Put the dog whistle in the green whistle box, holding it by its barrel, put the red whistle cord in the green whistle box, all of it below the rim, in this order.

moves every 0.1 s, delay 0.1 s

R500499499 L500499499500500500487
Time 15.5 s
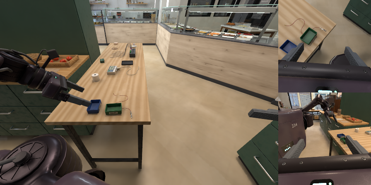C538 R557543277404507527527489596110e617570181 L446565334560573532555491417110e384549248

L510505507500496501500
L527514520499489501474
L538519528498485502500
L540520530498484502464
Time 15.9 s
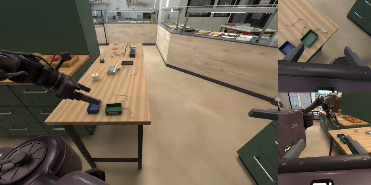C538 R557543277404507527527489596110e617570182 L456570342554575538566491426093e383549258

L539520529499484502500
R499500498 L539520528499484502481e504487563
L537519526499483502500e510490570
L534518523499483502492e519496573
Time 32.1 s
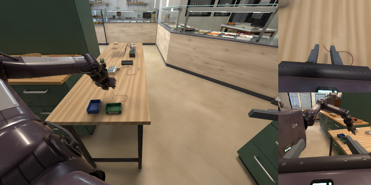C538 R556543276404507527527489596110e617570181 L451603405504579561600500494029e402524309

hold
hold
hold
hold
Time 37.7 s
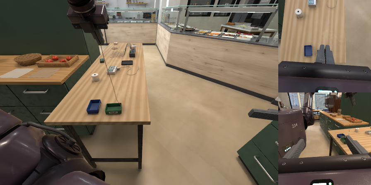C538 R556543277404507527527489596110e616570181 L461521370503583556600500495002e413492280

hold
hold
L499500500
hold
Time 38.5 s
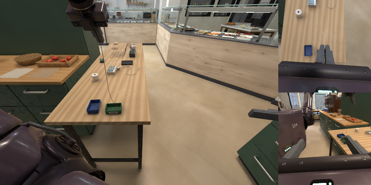C538 R556543277404507527527489596110e617570181 L460521370503583556600500495002e413492280

hold
hold
hold
hold
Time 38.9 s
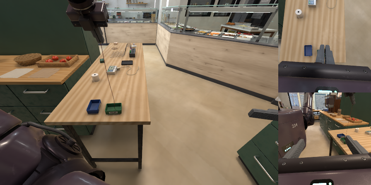C538 R556543277404507527527489596110e617570181 L460521370503583556600500495002e413492280

hold
hold
hold
hold
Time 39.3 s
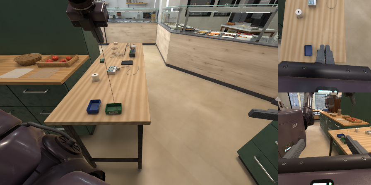C538 R556543277404507527527489596110e617570181 L460521370503583556600500495002e413492280

hold
hold
hold
hold
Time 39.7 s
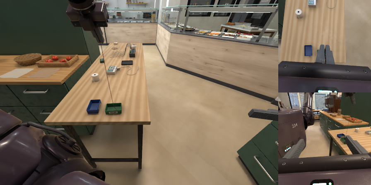C538 R556543277404507527527489596110e617570181 L460521370503583556600500495002e413492280

hold
hold
hold
hold
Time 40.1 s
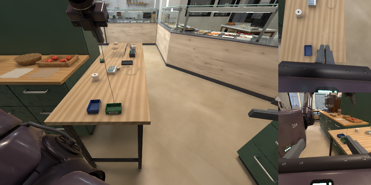C538 R556543277404507527527489596110e617570181 L460521370503583556600500495002e413492280

hold
hold
hold
hold
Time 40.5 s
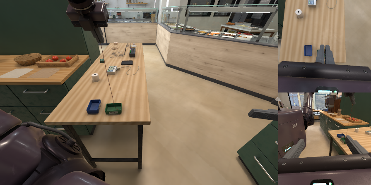C538 R556543277404507527527489596110e617570181 L460521370503583556600500495002e413492280

hold
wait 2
L499513499
L499526499
L499531499500501500500
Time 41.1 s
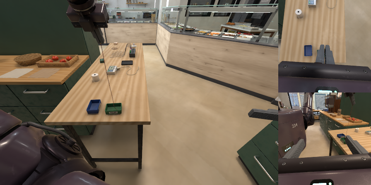C538 R556543277404507527527489596110e616570181 L460526370503583556600500495002e410495281

L500530499
L500531499e490510505
L500530499e494505499
L499530498e494506500
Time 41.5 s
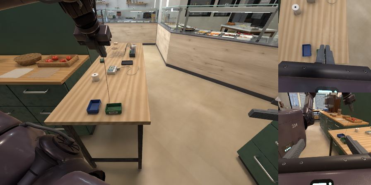C538 R556543276404507527527489596110e617570181 L461540371503583555600500494002e405499282

L499530498e493509504
L500530499
L500530500
L499531499
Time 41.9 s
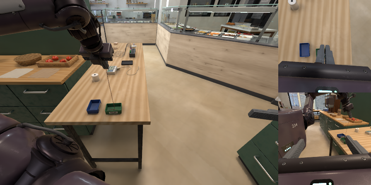C538 R556543277404507527527489596110e617570181 L461553371503583556600500494002e402504284

L499530498
L500530498
L500530497
L500530497
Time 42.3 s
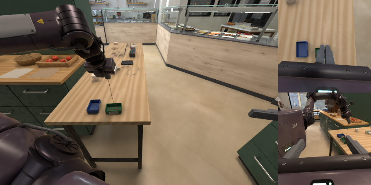C538 R556543277404507527527489596110e617570181 L461567371503583555600500494002e399509288

L500530498
L500530498
L499530497e496512511
L499530497e496514512
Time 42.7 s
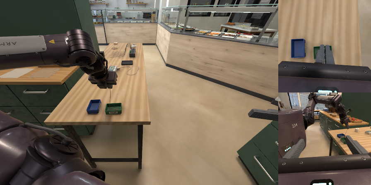C538 R556543277404507527527489596110e617570181 L461581370503583555600500494002e397513291

L500530498
L500530498
L500531497
L499530497
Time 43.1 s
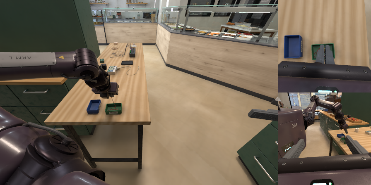C538 R556543276404507527527489596110e617570181 L461595369503583555600500494002e397518296

L499530497
L500527498
L500525498
L499522498
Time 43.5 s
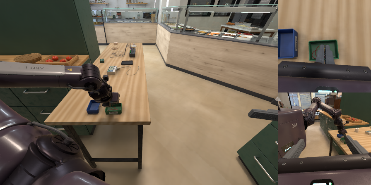C538 R556543276404507527527489596110e617570181 L461608369503583555600500494002e397521300

L500518498
L500510499
hold
hold
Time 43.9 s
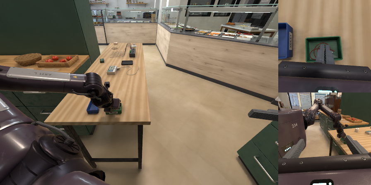C538 R556543276404507527527489596110e617570181 L461615369503583556600500494002e397523302

hold
L499499498500500500511
hold
hold
hold
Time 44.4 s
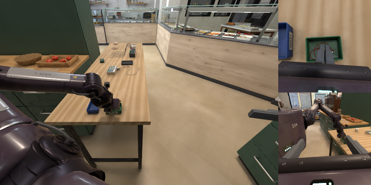C538 R556543276404507527527489596110e617570181 L461615369503583556600500494006e397523302

hold
hold
L500492499
L500480499
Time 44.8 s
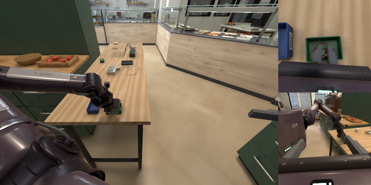C538 R556543276404507527527489596110e617570181 L461615369503583555600500494013e397523302

L500469496500500500516
L499463492
L499458487501500500540
L499455481500500500540
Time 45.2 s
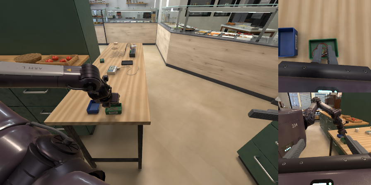C538 R556543276404507527526489596110e617570181 L461601366503583556600500494013e396517294

L498454477500500500540
L498453477500500500540
L498464482500500500540
L499483491500500500538
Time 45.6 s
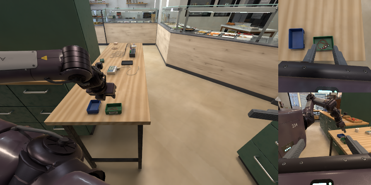C538 R556543277404507527526489596110e617570181 L460581358504583556600500494053e394513281

hold
hold
hold
hold
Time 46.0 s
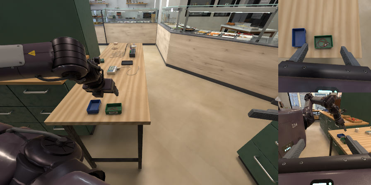C538 R556543277404507527527489596110e617570181 L460579356503583556600500494088e394513280

hold
hold
hold
hold
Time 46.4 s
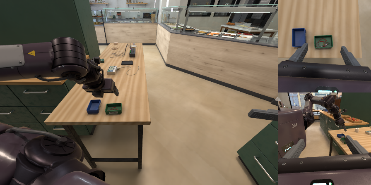C538 R556543277404507527527489596110e617570181 L460579356503583556600500494088e394513281

hold
hold
hold
hold
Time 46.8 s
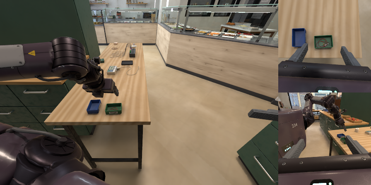C538 R556543277404507527527489596110e617570181 L460579356503583556600500494088e394513281

hold
hold
hold
hold
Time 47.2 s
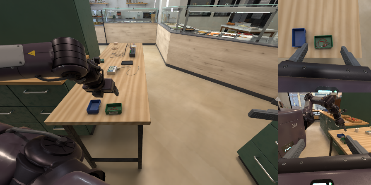C538 R556543277404507527527489596110e617570181 L460579356503583556600500494088e394513281

done
